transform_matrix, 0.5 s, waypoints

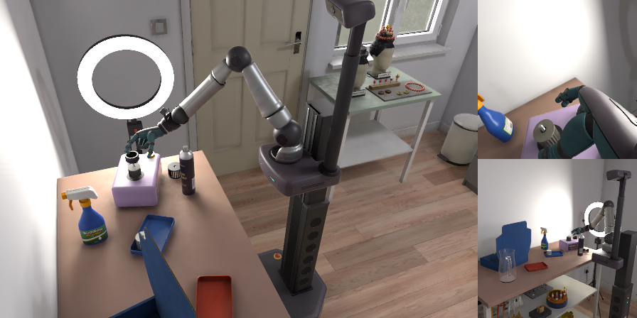R 636 -200 1193, 53 63 -57, 76 -65 0, 86, tips 15 -4 125, 24 98 125, 6 98 125, -10 40 66, -22 39 60. Base. Camera 736 1144 2120, -30 -75 -59, -93 36 2
matrix: 0.372 0.764 0.528 0.636 0.438 -0.645 0.626 -0.200 0.819 -0.002 -0.574 1.193; gripper: 0.086; thumb: 0.015 -0.004 0.125; index: 0.024 0.098 0.125; middle: 0.006 0.098 0.125; ring: -0.010 0.040 0.066; little: -0.022 0.039 0.060
base: 0.000 0.000 0.000

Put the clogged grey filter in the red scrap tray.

matrix: 0.369 0.764 0.530 0.648 0.444 -0.645 0.622 -0.185 0.817 0.006 -0.577 1.169; gripper: 0.075; thumb: 0.015 0.003 0.125; index: 0.024 0.092 0.126; middle: 0.006 0.092 0.125; little: -0.022 0.039 0.059
